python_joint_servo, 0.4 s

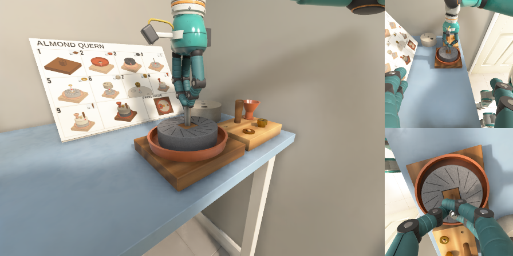R joints 87 67 -54 108 90 -98 62, 480 -217 931, 0 0 -100, 100 -5 0, 0, tips 0 -6 144, 12 -2 143, -12 13 147. L joints 66 62 -3 109 -65 86 -116, 454 143 1132, 7 -83 -56, -100 -8 0, 126, tips 0 75 145, 12 -74 147, -12 -74 147. Torso joints 431. Base. Head -31 22. Camera 182 -47 1004, 80 -48 -37, -51 -86 0
right.servo_j([1.512, 1.169, -0.940, 1.877, 1.569, -1.709, 1.085])
right.gripper.move(0.000)
right.move_thumb(0.000, -0.006, 0.144)
right.move_index(0.012, -0.002, 0.143)
right.move_middle(-0.012, 0.013, 0.147)
left.servo_j([1.154, 1.081, -0.053, 1.895, -1.131, 1.495, -2.021])
left.gripper.move(0.126)
left.move_thumb(0.000, 0.075, 0.145)
left.move_index(0.012, -0.074, 0.147)
left.move_middle(-0.012, -0.074, 0.147)
torso.move(0.431)
base.move(0.000, 0.000, 0.000)
head.move(-0.540, 0.382)

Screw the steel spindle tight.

right.servo_j([1.511, 1.153, -0.929, 1.856, 1.564, -1.719, 2.020])
right.gripper.move(0.026)
right.move_thumb(0.000, -0.021, 0.145)
right.move_index(0.012, 0.024, 0.147)
right.move_middle(-0.012, 0.019, 0.146)
left.servo_j([1.152, 1.080, -0.053, 1.895, -1.131, 1.495, -2.022])
